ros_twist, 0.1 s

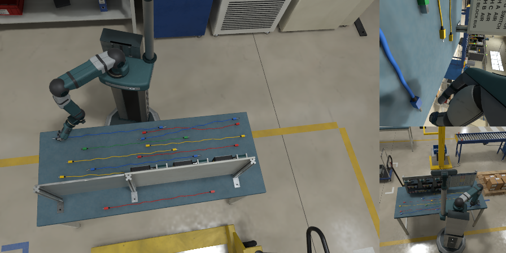R 423 -362 939, 4 -77 -64, 100 6 -1, 10, tips 15 29 124, 15 65 125, 6 43 75. Base. Camera 970 397 2802, -38 5 -92, -13 98 11

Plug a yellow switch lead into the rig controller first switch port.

twist: {linear: {x: 0.001, y: -0.004, z: -0.095}, angular: {x: 0.00, y: 0.11, z: 0.05}}
gripper: {position: 0.010}
thumb: {thumb_x: 0.000, thumb_y: 0.000, thumb_z: 0.000}
index: {index_x: 0.000, index_y: 0.000, index_z: 0.000}
middle: {middle_x: 0.000, middle_y: 0.000, middle_z: 0.000}
cmd_vel: {linear: {x: 0.000, y: 0.000}, angular: {z: 0.00}}
